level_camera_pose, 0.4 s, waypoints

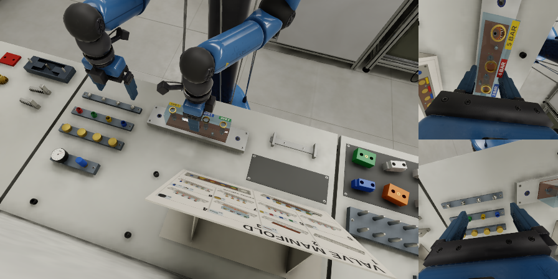R -251 578 443, 0 100 0, 95 0 -31, 94. L -14 616 368, 0 100 0, 30 0 95, 50. Base. Camera 1534, 3 90 44, 100 -3 0
R437644361500600500595500469094 L497654342500600500530500595050 B500500500

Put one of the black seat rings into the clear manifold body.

R437645361 L497654342500600500530500595064
